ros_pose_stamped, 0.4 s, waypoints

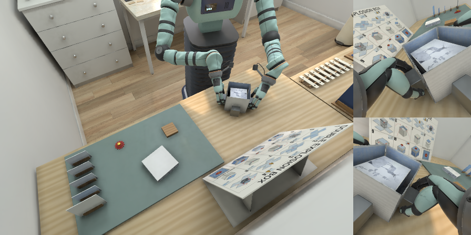R 557 -75 31, 18 33 -93, 92 -40 3, 48, tips 13 9 105, 18 69 105, 3 69 105. L 608 48 30, -12 -36 -93, -92 40 -4, 48, tips 12 -9 104, 17 -69 105, 3 -70 105. Base. Camera 1158 -360 740, -60 4 -80, 15 99 -7
right_pose: {position: {x: 0.5574, y: -0.0751, z: 0.0314}, orientation: {x: -0.819, y: -0.541, z: -0.170, w: 0.092}}
right_gripper: {position: 0.0476}
right_thumb: {thumb_x: 0.0125, thumb_y: 0.0088, thumb_z: 0.1045}
right_index: {index_x: 0.0180, index_y: 0.0690, index_z: 0.1055}
right_middle: {middle_x: 0.0030, middle_y: 0.0691, middle_z: 0.1052}
left_pose: {position: {x: 0.6081, y: 0.0481, z: 0.0301}, orientation: {x: 0.536, y: -0.822, z: 0.119, w: 0.150}}
left_gripper: {position: 0.0480}
left_thumb: {thumb_x: 0.0123, thumb_y: -0.0092, thumb_z: 0.1042}
left_index: {index_x: 0.0171, index_y: -0.0695, index_z: 0.1052}
left_middle: {middle_x: 0.0026, middle_y: -0.0701, middle_z: 0.1050}
base: {forward: 0.0000, left: 0.0000, turn_left: 0.000}

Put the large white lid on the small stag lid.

right_pose: {position: {x: 0.5565, y: -0.0760, z: 0.0334}, orientation: {x: -0.819, y: -0.540, z: -0.169, w: 0.092}}
right_gripper: {position: 0.0509}
right_thumb: {thumb_x: 0.0124, thumb_y: 0.0077, thumb_z: 0.1045}
right_index: {index_x: 0.0180, index_y: 0.0720, index_z: 0.1054}
right_middle: {middle_x: 0.0030, middle_y: 0.0722, middle_z: 0.1052}
left_pose: {position: {x: 0.6088, y: 0.0493, z: 0.0326}, orientation: {x: 0.536, y: -0.822, z: 0.119, w: 0.149}}
left_gripper: {position: 0.0520}
left_thumb: {thumb_x: 0.0123, thumb_y: -0.0074, thumb_z: 0.1042}
left_index: {index_x: 0.0182, index_y: -0.0718, index_z: 0.1052}
left_middle: {middle_x: 0.0036, middle_y: -0.0721, middle_z: 0.1049}
base: {forward: 0.0000, left: 0.0002, turn_left: 0.000}
